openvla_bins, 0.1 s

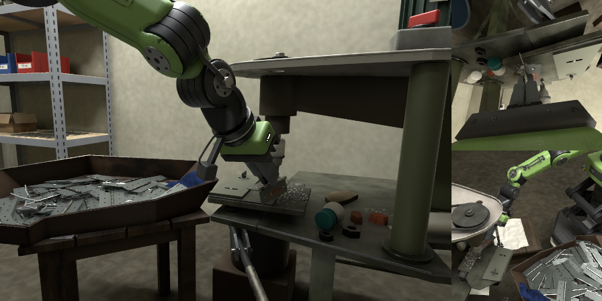R 82 48 531, 49 63 60, -78 1 63, 6. Camera 654, 1 -99 -17

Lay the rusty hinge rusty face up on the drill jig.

126 131 132 128 128 128 1
